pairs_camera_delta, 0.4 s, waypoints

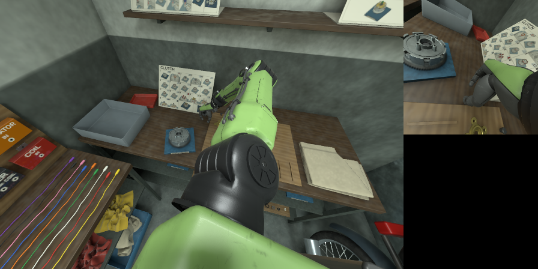R 22 -97 884, 1 69 73, -82 -41 40, 17, tips 15 24 124, 16 68 125, 6 44 74, -10 40 66. Base. Head -66 52. Camera 727, 0 -61 -79

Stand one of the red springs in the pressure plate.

position x=+82 y=-9 z=+23 rotation rx=-1.8 ry=+12.0 rz=+11.9 grip=-4 thumb thumb_x=+0 thumb_y=+2 thumb_z=-1 index index_x=+0 index_y=-1 index_z=+0 middle middle_x=+0 middle_y=-1 middle_z=+0 ring ring_x=+0 ring_y=+0 ring_z=+0 | base forward=+0 left=+0 turn_left=+0.0
